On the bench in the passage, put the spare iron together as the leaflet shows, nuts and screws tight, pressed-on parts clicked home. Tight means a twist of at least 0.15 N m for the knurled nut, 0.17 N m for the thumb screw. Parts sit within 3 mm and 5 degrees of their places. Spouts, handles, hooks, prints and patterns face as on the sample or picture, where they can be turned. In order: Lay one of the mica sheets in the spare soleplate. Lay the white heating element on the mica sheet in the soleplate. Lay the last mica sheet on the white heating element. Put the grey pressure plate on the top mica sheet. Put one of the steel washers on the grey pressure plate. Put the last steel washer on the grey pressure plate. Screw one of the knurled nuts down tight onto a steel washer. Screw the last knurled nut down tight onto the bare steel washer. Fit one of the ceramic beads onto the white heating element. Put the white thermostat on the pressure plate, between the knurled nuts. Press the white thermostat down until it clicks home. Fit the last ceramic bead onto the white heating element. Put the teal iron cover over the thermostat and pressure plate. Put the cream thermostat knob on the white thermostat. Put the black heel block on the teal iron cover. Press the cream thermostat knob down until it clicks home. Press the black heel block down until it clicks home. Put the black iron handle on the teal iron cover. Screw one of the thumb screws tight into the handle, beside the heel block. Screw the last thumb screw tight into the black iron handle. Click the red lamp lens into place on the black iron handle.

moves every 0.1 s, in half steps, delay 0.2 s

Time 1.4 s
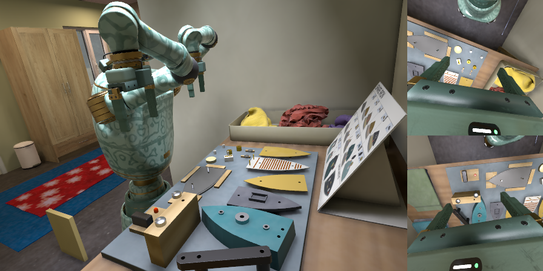C518 R456535387500600499534501594110e482510448 L488537495501600500534500594110e508481565

hold
B500496497
B500485491
R497500497 L497500497 B501471483
B501460476
B501454471
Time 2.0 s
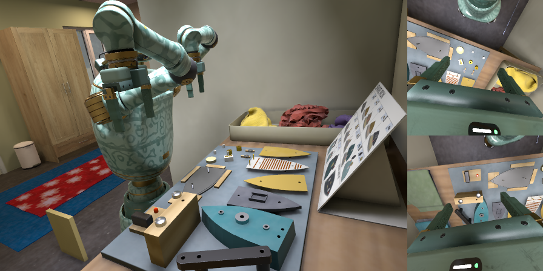C518 R452534383500600499536501593110e480510445 L486537491500600499536501593110e507481561

R498500499 L498498499 B500453471
B500457474
B501466479
B501478487
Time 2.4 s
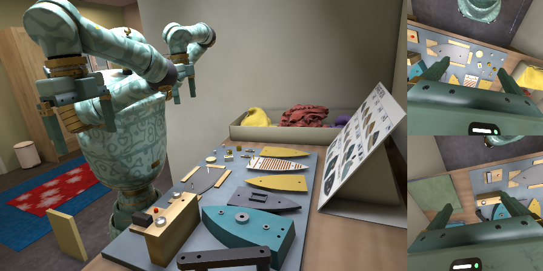C518 R433535359500600500544500590110e467510421 L476537464500600500544500590110e504481534

hold
hold
hold
hold
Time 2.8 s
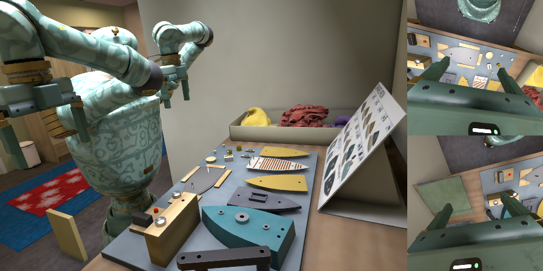C518 R425535351500600500547500588110e460510408 L471537454501600500547500588110e501481520

hold
hold
hold
hold
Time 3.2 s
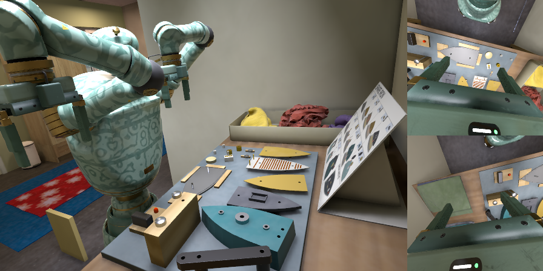C518 R425535351500600499547500588110e460510409 L472537454500600500547500588110e501481521

R497500501500502500500
R493502502502506501500
R490502503505512504500
R486504503506518506500
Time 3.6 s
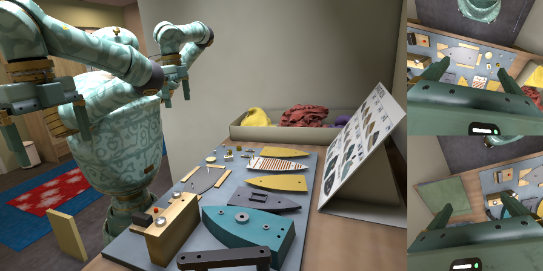C518 R425535352500600500548500588110e460510409 L472537454500600500547500588110e501481521

R481506506506524506500
R478506507508530507500e498502489
R475506510511536510500e497500486
R471506511512542515500e495500483
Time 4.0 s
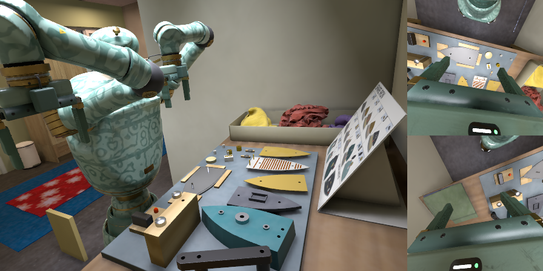C518 R422536353496600505561499579110e460511407 L472537455500600500547500588110e501481521

R466508511511548517500e496504482
R465506515512552519500e495506479
R462506518513558524500e494506476
R459504519513562528500e492506474
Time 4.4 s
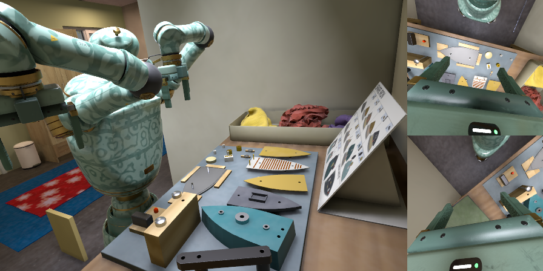C518 R415538355489598516584501554110e459511403 L472537455500600500547500588110e501481521

R457502520514566533500e492512469
R456500522512568536500e490510469
R455496524511572540500e490512469
R454494526511574546500e488510468
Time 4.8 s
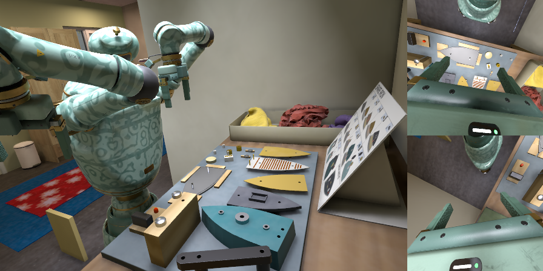C518 R408539359480593531598515516110e458513397 L472537455500600500547500588110e501481521

R456490527511576553500e485510465
R456486529511578559500e485514465
R456480529510578565500e485518465
R458476527510576574500e480516461
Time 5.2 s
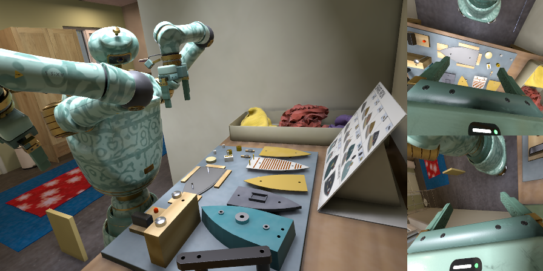C518 R397537365473579555575553460110e455515390 L472537455500600500547500588110e501481521

R460470528511574582500e479514463
R462460529512572589500e477518462
R462448529517570602500e474526459
R468428531522566616500e473532458
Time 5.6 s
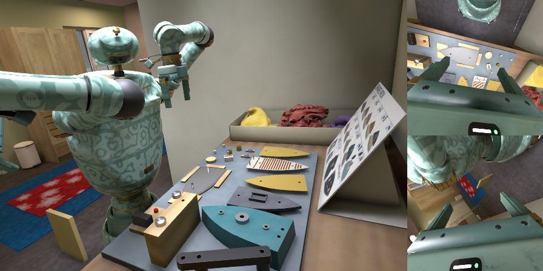C518 R388531371472557577503581441110e451519382 L472537455500600500547500588110e501481521

R483402530527556625500e474540461
R508378524534546623500e474546465
R544364520539540612500e478550473
R588364515542538596500e481556481
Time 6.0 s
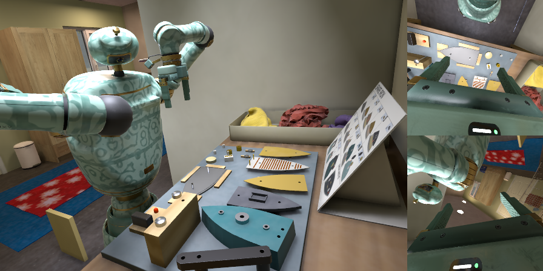C518 R383513378480519596417549473110e445525373 L472537455500600500547500588110e501481521

R633380508540542583500e487560489
R676406502534550576500e484562490
R710442495522560568500e482564491
R733488486504570553500e472562488
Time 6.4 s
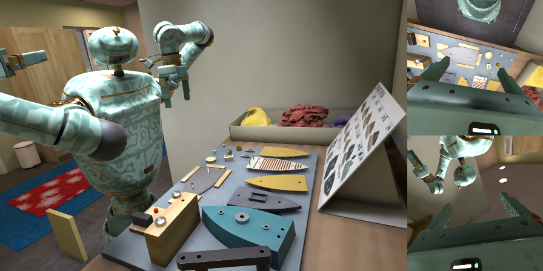C518 R406486380511485598402484508110e440537368 L472537455500600500547500588110e501481521

R724532479476570532500e462552482
R678556477444558503500e453532472
R621556484419536477500e448508467
R577542494409512463500
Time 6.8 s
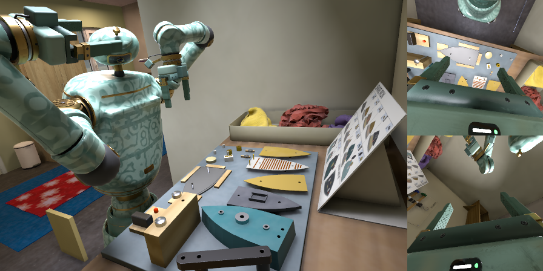C518 R453486377559501581427458554110e434549365 L472537455500600500547500588110e501481521

R553530506407492462500
R544528520420478473500e453462466
R544530531444476495500e465460474
R546536538471482517500e481464487
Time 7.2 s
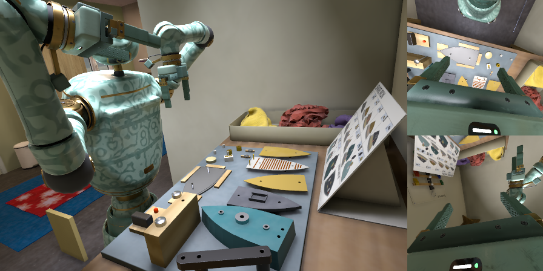C518 R470495376567534566427517566110e424548358 L472537455500600500547500588110e501481521

R546544542488492532500e494466494
R545550542498500542500e501470498
R542556536500506547500e504470499
R537560528502514547500e504470499
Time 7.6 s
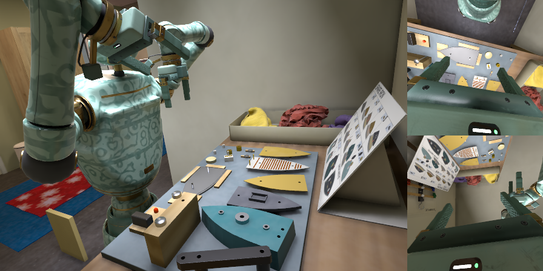C518 R480504383553556564418516555110e419539354 L472537455500600500547500588110e501481521

R532564518499520549500e504476501
R528568506496526547500e504476501
R524572494492532546500e502478501
R519574483488538545500e500478500
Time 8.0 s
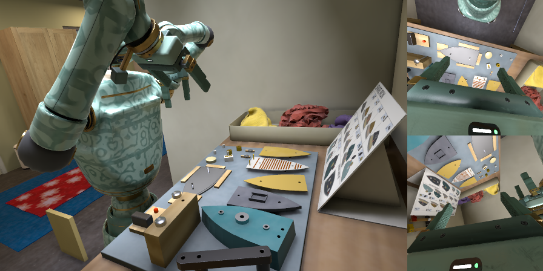C518 R488518388537572558425486565110e419533354 L472537455501600500547500588110e501481521

R514572473483540543500e501480503
R507570464479542539500e499484502
R502564460479544535500e500484500
R498560457478542530500e500486500
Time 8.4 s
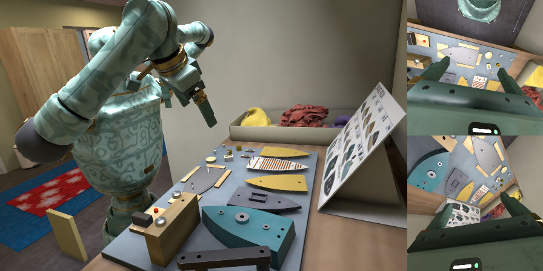C518 R492535383524588541455473585110e420529354 L472537455500600500547500588110e501481521

R495552456480540527500e496486501
R490542458479538522500
R486538461480534520500
R489534464483530517500
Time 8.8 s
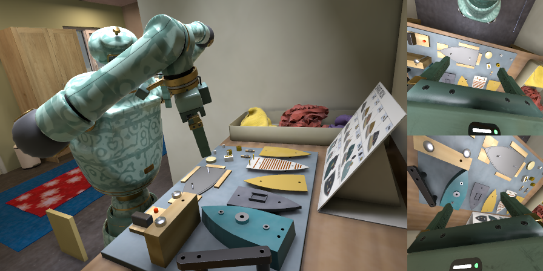C518 R491548373513597521490480598110e419526354 L472537454500600500547500588110e501481521

R490526469484526514500
R489520473485520512500
R488514479488516509500
R493510485492512505500e498490499
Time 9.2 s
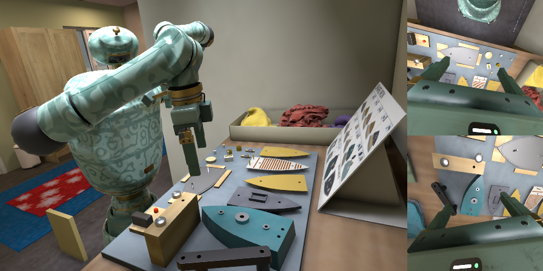C518 R489555365504600506514493599110e419525354 L472537454500600500547500588110e501481521

R495506490494508504500
R498502495
hold
hold
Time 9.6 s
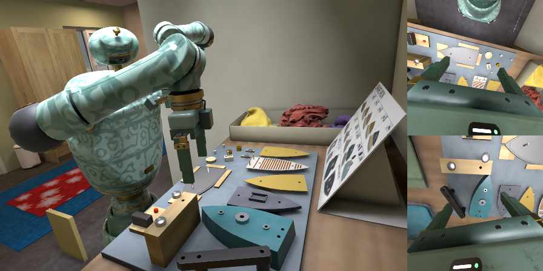C518 R488557362500600500522500598110e419523354 L472537455501600500547500588110e501481521

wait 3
R497498501
hold
R497498501
hold
hold
R510492508499486497500
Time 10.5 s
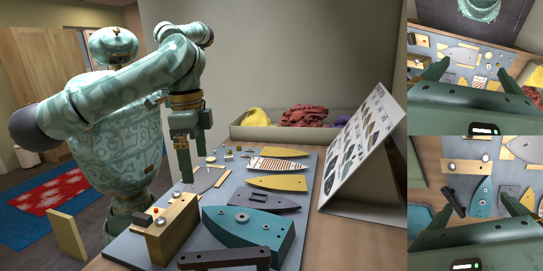C518 R487557362500600500522500598110e419523354 L472537455500600500547500588110e501481521

R524488517496470492500
R538494524495454490500
R549500530493440489500
R554506534491434488500
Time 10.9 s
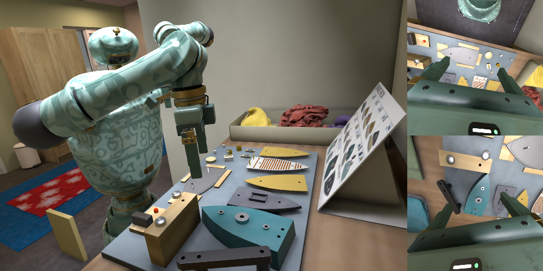C518 R491556364503600499507501600110e420522355 L472537455500600500547500588110e501481521

R555510537490432488500
R555512537489432490500
R553514536487432489500
R554516534485432488500
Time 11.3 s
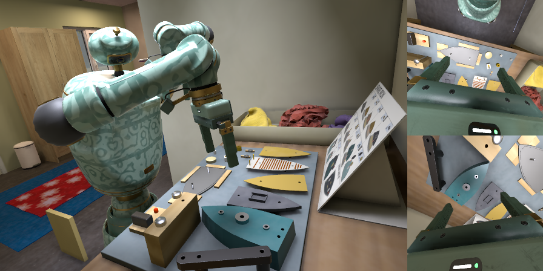C518 R503557372513599496457509590110e427522359 L472537455501600500547500588110e501481521

R555516535483432489500
R555518537480432491500
R555518537480432491500
R555520535477430492500
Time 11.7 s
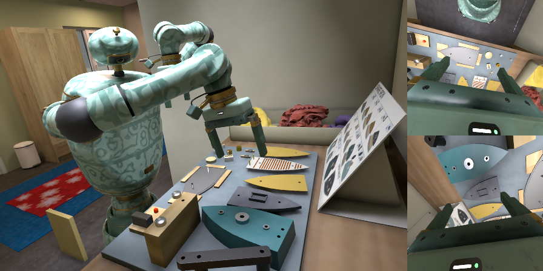C518 R515561379522597493420522555110e434524363 L472537455501600500547500588110e501481521

R555522535476430491500
R555524537473430492500
R553524536473430492500
R553526536470430494500
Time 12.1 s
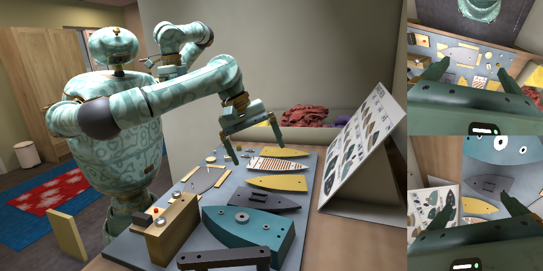C518 R528566387532594491405532502110e441525369 L472537455501600500547500588110e501481521

R554528534469430493500
R555530535466434494500
R555534535466436494500
R554540534466440494500
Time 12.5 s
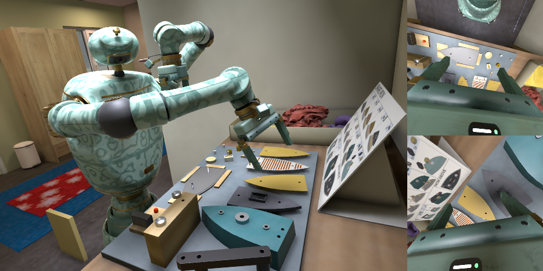C518 R540572395541590489421530446110e448528376 L472537455501600500547500588110e501481521

R554546534464444493500
R552554533464448493500
R545560529468456495500
R529556519478474496500
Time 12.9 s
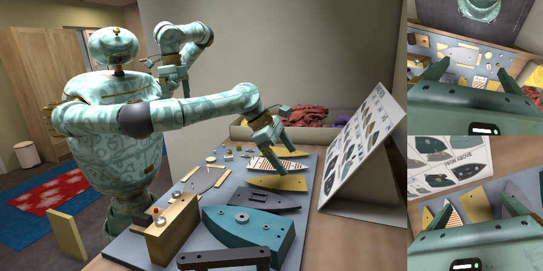C518 R552582403550585486454512412110e455532386 L472537455501600500547500588110e501481521

R514544509491488497500
R504524501496496499500
hold
hold
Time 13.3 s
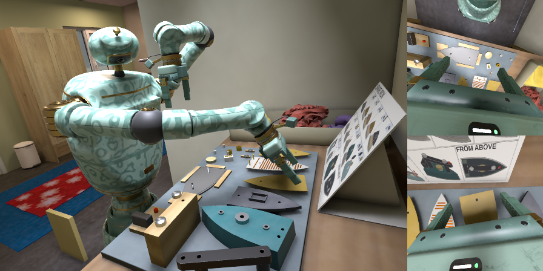C518 R558593406554582484471500404110e459539394 L472537455500600500547500588110e501481521

hold
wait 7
R500516500
R500532500499498497500
R500534500
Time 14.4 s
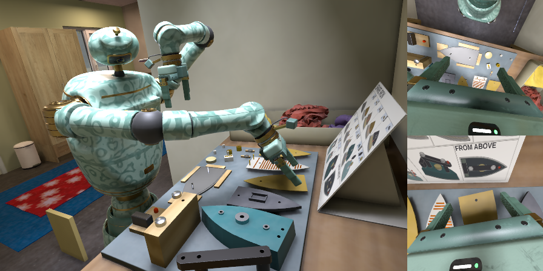C518 R558593406554582483471500404110e459540395 L472537455500600500547500588110e501481521

R498526499
R497512501
R499504502500500500481
R500500500
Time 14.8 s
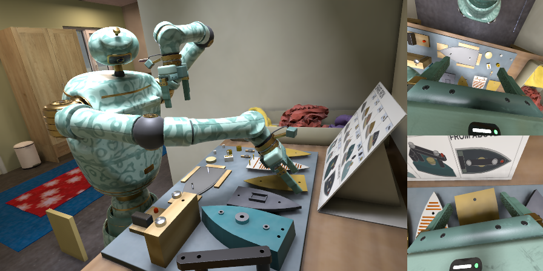C518 R558600406555582484472500404110e459544395 L472537455500600500547500588110e501481521

hold
hold
R497494501
R489476507500494500496
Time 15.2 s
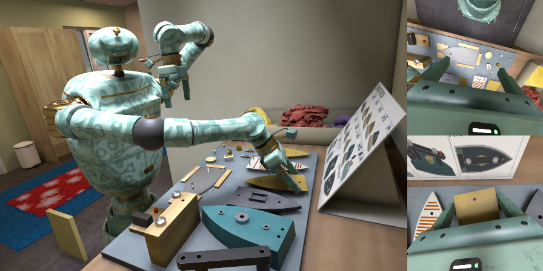C518 R558601406555582484472500404094e459544396 L472537455500600500547500588110e501481521

R474458514500484500500
R440456530500466500500
R409464546500446500500
R391472554500436500500
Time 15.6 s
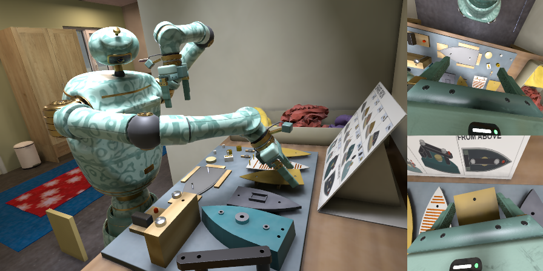C518 R554595408557581488481499402094e457541391 L472537455500600500547500588110e501481521

R385480559501432503500
R385486561501432503500
R382492562501430503500
R378496560501430503500
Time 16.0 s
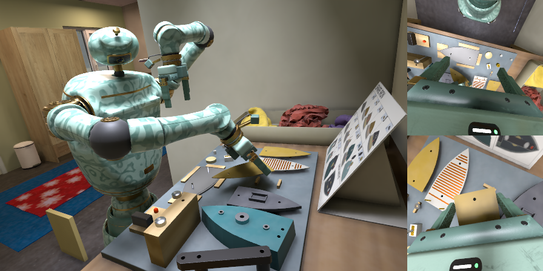C518 R530590420556582515528499404094e443538371 L472537455500600500547500588110e501481521

R379498559501430503500
R382504555501434503500
R393512551499438502500
R423520536500456500500
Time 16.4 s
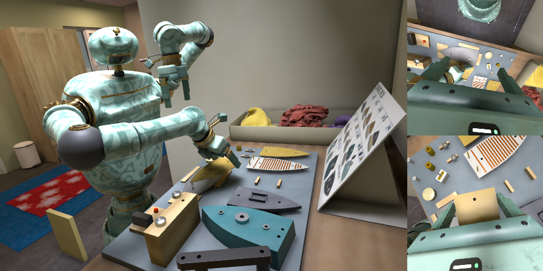C518 R505589433541582540571499430094e432537361 L472537455500600500547500588110e501481521

R454524522502474501500
R477516511501488503500
hold
hold
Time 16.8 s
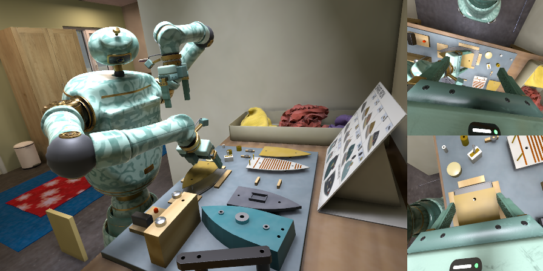C518 R490594439528582550588499452094e427540358 L472537455500600500547500588110e501481521

hold
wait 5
R499502502 L524498498
R501506503501500498500 L551500493
R501510503 L581516489
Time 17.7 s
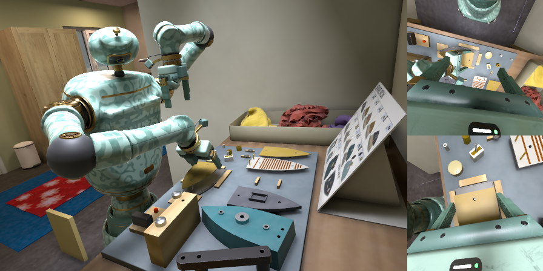C518 R490594440527582550588500453094e427540358 L472537454501600500547500588110e501481521

R500514500 L603534486
R500518500 L611548487
R500522500 L611556487
R497520501 L607564485
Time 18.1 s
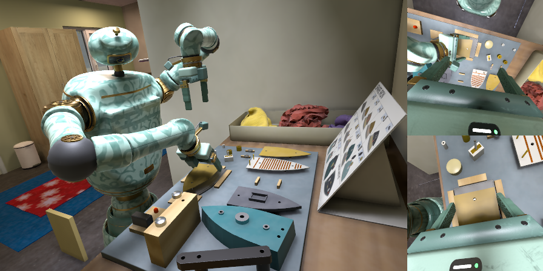C518 R490597440528582551588499453094e427542359 L491542452500600500547500588110e507488522

R497516501 L605568487
L600572487
L596578486
L590586486501498498500
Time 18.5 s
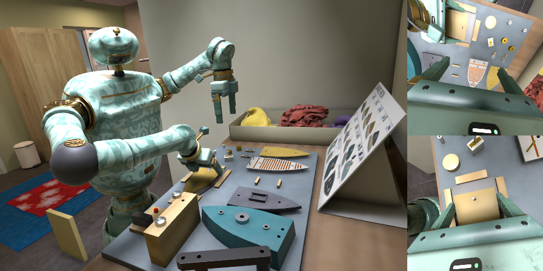C518 R490601440528582551588499453094e427544359 L515556448500600500547500588110e514501521

L582592489
L569598491
L551596493
L529580496
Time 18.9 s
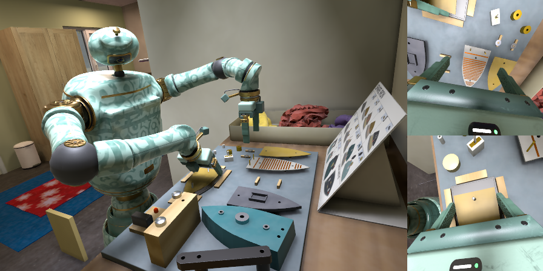C518 R490601440528582551588500453094e427544359 L534575446499600501546500589110e518516517

L512556496
L503528499
L500508500
hold
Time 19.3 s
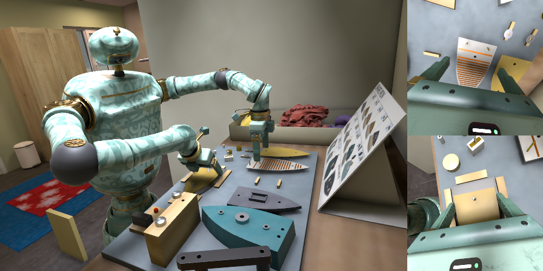C518 R490601440528582551588500453094e427544359 L540591445500600500546500589110e519528514

hold
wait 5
L498496499
hold
hold
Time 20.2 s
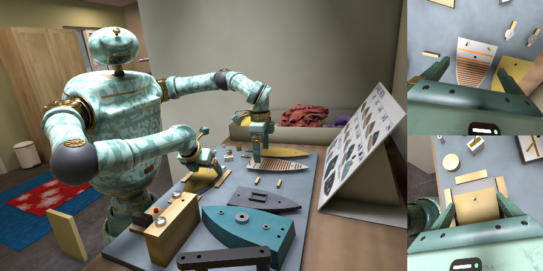C518 R490601440528582551588500453094e427544359 L540591445500600500546500589110e520528514

hold
R500502500498500499510 L501522498
L503542497497500501500
L503544497
L500532500
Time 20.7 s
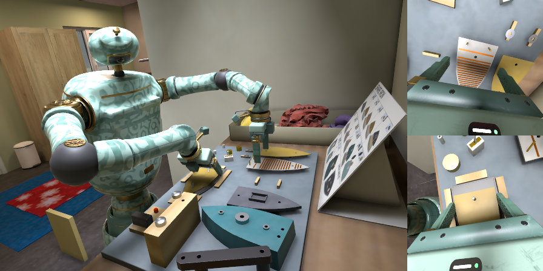C518 R490601440528582551588499453094e427544359 L540593444500600500546500589110e519529513

L497516501
R500498500 L500504500501500498481
R501478496496496499500 L500500500
R505454485493492495500
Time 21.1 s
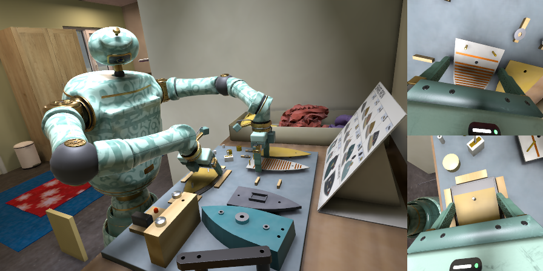C518 R490601440528582551588499453103e427544359 L540600444499600499546501589110e519534513

R519446458481478489500
R533454431466464483500
R540464419460454481500 L500498500500500500496
R541474415459446483460 L497494501500502500500
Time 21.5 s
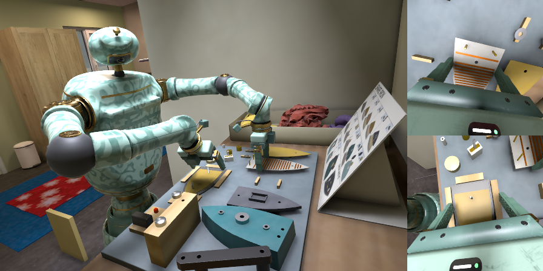C518 R492593435527584547592492461104e427538358 L541600444500600499546501589094e519534513

R541480415459442485460 L489476500498510499500
R541484415458438487460 L477458498498520499500
R539486416459436490478 L451454495500542500500
R539490414460436492500 L426464493502562501500
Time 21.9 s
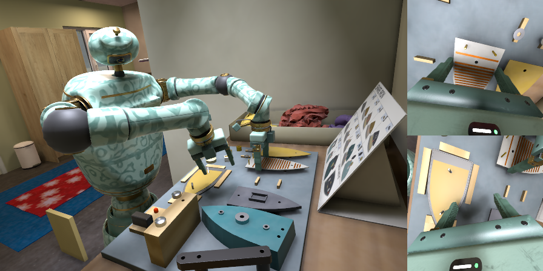C518 R501587417524593530597474503067e430526360 L540598444500600499549501587094e520533513

R541494415460434494500 L416474491502574501500
R541496415460436498500 L412482492500578500500
R540500419463440502500 L410486491499578502500
R538504424465444502500 L410490491501578503500
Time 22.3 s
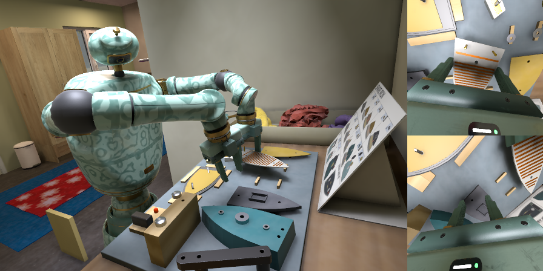C518 R510585398520597511580477556045e434519364 L526590442500600499580500559094e520529515

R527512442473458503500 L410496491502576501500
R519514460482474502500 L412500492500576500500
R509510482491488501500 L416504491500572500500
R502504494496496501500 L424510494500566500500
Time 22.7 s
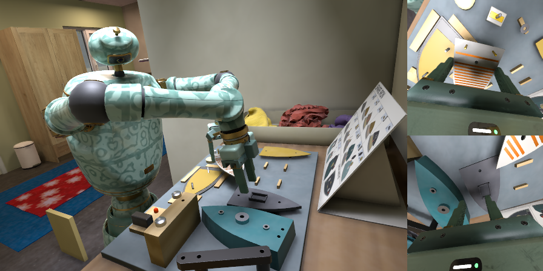C518 R518586382516599495552496586045e440517370 L506589440500600500600500504094e519530512

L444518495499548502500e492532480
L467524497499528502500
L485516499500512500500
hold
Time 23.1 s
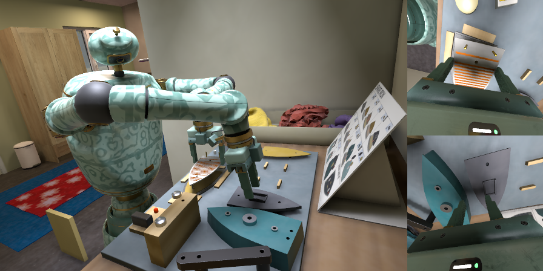C518 R519587379516598492547500588045e441518371 L491591439500600500591500458094e517535506

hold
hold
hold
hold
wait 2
